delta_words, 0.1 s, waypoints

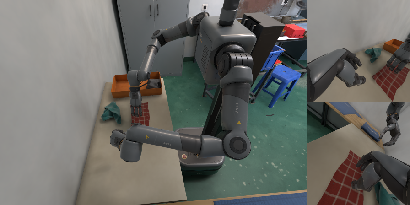R -125 722 640, 0 100 -1, 1 -1 -100, 46, tips 17 15 123, 26 78 125, 6 78 124, -15 78 121. L -171 642 412, 15 78 61, 97 1 -25, 34, tips 16 -21 124, 26 -72 124, 6 -72 125, -15 -72 121. Base. Camera 780, -3 71 70, 100 4 0

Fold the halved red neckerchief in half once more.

R right 1 down 3 near 4 ccw 4t500500500i500500499m500500500r500500500 L left 3 up 3 near 4 tipaway 1 cw 1 tipright 1 close 1t500501500i500500500m500499500r500501499 B500500500
